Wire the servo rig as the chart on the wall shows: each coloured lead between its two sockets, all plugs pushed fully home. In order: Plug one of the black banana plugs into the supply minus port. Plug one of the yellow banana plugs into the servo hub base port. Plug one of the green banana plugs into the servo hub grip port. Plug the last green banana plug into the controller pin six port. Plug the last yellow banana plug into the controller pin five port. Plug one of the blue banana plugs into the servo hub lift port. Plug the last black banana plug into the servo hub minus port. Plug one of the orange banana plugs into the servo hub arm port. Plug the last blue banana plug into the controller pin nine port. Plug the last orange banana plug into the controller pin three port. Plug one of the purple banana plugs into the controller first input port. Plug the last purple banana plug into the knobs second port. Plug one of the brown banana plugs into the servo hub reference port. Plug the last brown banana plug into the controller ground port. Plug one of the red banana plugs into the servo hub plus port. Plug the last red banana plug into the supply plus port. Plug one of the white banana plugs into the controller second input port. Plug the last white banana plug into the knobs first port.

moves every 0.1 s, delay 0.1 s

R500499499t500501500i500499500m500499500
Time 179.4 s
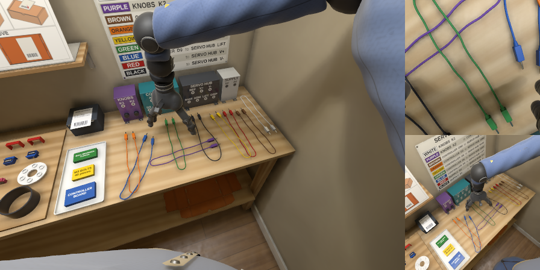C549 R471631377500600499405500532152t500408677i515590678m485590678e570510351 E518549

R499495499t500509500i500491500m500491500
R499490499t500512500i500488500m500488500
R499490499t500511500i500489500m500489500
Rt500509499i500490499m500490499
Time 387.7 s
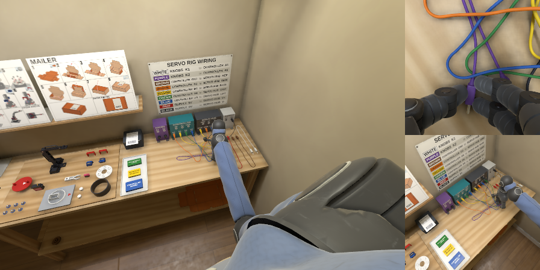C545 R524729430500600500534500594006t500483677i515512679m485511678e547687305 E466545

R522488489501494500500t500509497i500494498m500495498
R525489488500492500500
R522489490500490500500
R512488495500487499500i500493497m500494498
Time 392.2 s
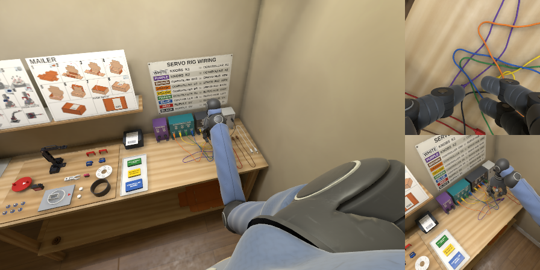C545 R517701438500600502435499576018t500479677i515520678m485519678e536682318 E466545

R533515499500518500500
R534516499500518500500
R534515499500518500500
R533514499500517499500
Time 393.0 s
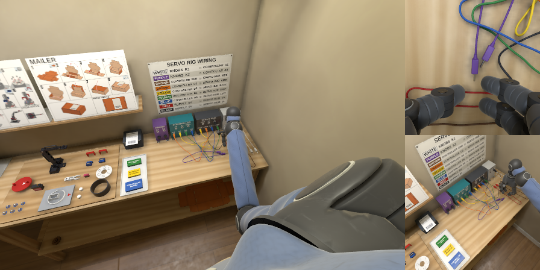C545 R542714439500600500476500597018t500479677i515520678m485519678e549684313 E466545

hold
hold
hold
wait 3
R500505500501498496500
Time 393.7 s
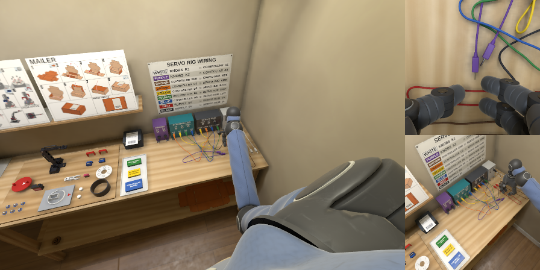C545 R543714439500600500476500597018t500479677i515520678m485519678e550684314 E466545

R501512501503497492500
R501516501504496490500
R500517501504495490500
R500517500503496492500
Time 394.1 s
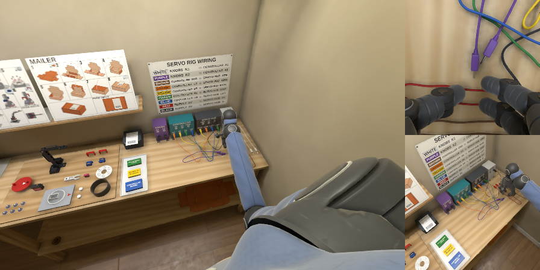C545 R543719440511599503472500596018t500479677i515520678m485520678e559683313 E466545

R500514500502498495500
R499512500501499497500
R499511498500501499500
R501506493500508501500
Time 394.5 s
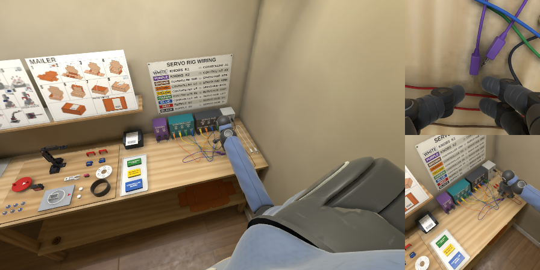C545 R543727440520598506468500595018t500479677i515520678m485519678e567682313 E466545

R501501488501515501500
R501499485501518500500
R500499484500518500500
R499499485499518500500i500499500
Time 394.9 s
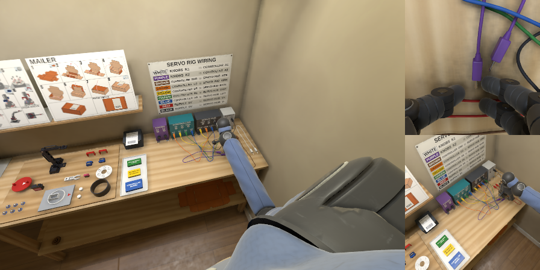C545 R544729436521598503487499599018t500479677i515520678m485519678e569683311 E466545

R497499486499519500500
R496499486500519500500
R495497486500516500500i500499499
R497490492499509500500
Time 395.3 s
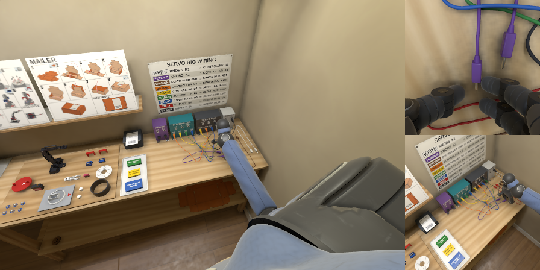C545 R543729430521598497516499599018t500479677i515520678m485519678e571683311 E466545

R499483498499502501500
R500484501501501504500
R499488500502502507500i500501501
R498491500503504509500
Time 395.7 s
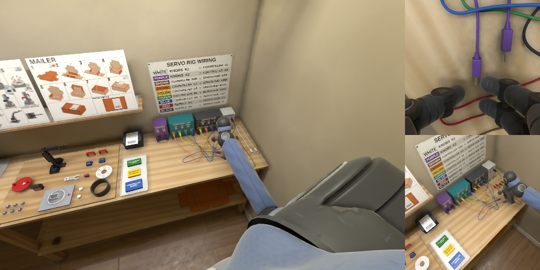C545 R542724429517598496524500597018t500479677i515519677m485519678e570683311 E466545

R498492500503505510500
R498494499502504508500
R499496499502503506500
hold
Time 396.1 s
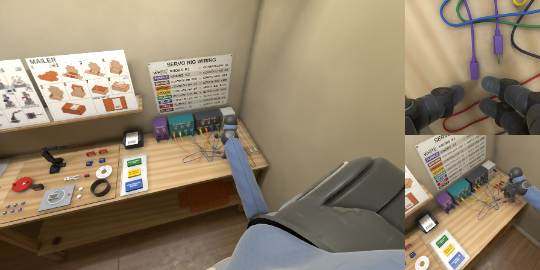C545 R541721429503600499530500595018t500479677i515520678m485519678e560686306 E466545

hold
R496498501500496499500
R492498502500491500500
R489499503500488500500
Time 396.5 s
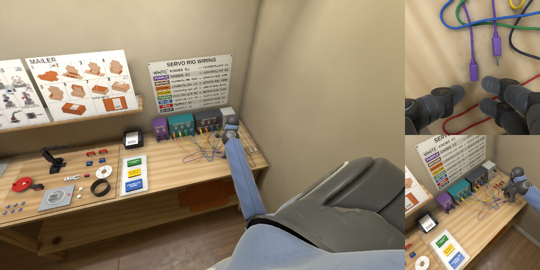C545 R540721430500600500529500596018t500479677i515520678m485519678e557686306 E466545

R489503503500488500500
R493512501500493500500
R497519499501498500500
R500519499501499500500
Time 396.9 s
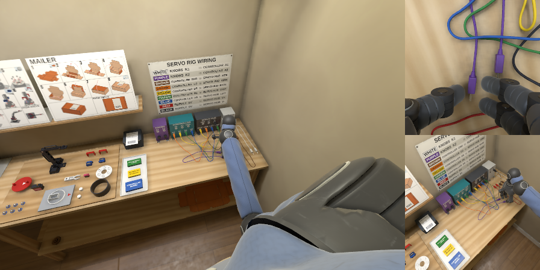C545 R537724431500600499514501599018t500479677i515520678m485519678e553686306 E466545

R500514499
R499507499
hold
Rt500504500i500495500m500495500
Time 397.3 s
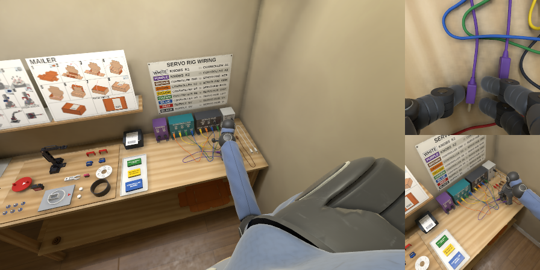C545 R537730432500600500513500599018t500479676i515520678m485519678e551687305 E466545

hold
Ri500495500
Rt500504500i500495500m500495500
Rt500504500i500495500m500495500
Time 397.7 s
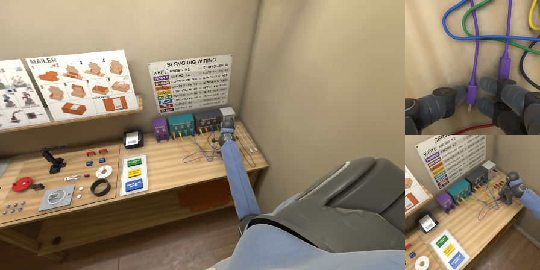C545 R536730432500600500513500599012t500481676i515516678m485515678e552686306 E466545

Rt500505500i500495500m500495500
Rt500501499i500499499m500499499
Rt500504498i500497498m500498498
Rt500508497i500495498m500495498
